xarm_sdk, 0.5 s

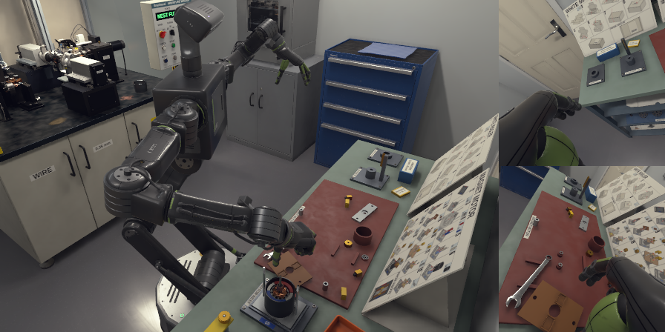R 376 -428 102, -4 14 -99, 72 69 7, 81, tips 15 -2 125, 24 94 125, 6 95 125, -10 40 66, -22 39 60. L 333 302 306, 0 0 -100, -100 0 0, 96, tips 15 12 123, 21 -106 124, 4 -106 125, -13 -107 122, -28 -104 102. Base. Camera 376 -1083 775, -13 84 -53, 99 15 -1
right.set_servo_cartesian([376.1, -428.2, 102.4, 176.0, -7.2, 134.5])
right.set_gripper_position(720)
right.move_thumb(14.9, -1.6, 124.6)
right.move_index(23.7, 94.2, 125.0)
right.move_middle(6.4, 95.2, 125.2)
right.move_ring(-9.7, 40.0, 65.6)
right.move_little(-21.5, 39.0, 59.9)
left.set_servo_cartesian([332.7, 301.9, 306.3, 179.9, 0.0, -89.9])
left.set_gripper_position(850)
left.move_thumb(15.0, 12.0, 123.1)
left.move_index(21.1, -105.7, 124.2)
left.move_middle(4.0, -106.2, 125.3)
left.move_ring(-12.6, -106.9, 121.5)
left.move_little(-28.2, -104.4, 102.2)
base.move(0.0, 0.0, 0.0)

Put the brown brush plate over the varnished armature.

right.set_servo_cartesian([375.7, -410.5, 47.6, 174.6, -5.6, 131.9])
right.move_thumb(15.1, -1.5, 124.0)
right.move_index(23.7, 94.4, 125.0)
right.move_middle(6.2, 95.3, 124.8)
right.move_little(-21.2, 39.7, 59.5)
left.set_servo_cartesian([332.7, 301.8, 306.3, 179.8, -0.1, -89.9])
base.move(0.1, 0.1, 0.0)
